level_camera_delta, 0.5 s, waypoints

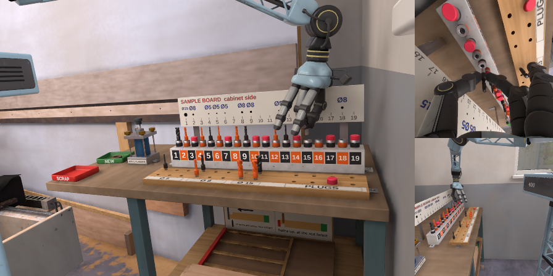R 283 163 879, -14 98 11, -79 -4 -62, 7, tips 0 -17 175, 30 99 175, 0 13 177, -30 99 175. Base. Camera 311, -2 20 98, 99 10 0

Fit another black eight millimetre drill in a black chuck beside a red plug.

R501508501500500499493t500523489i500500500m500466481r500500500 B500500500
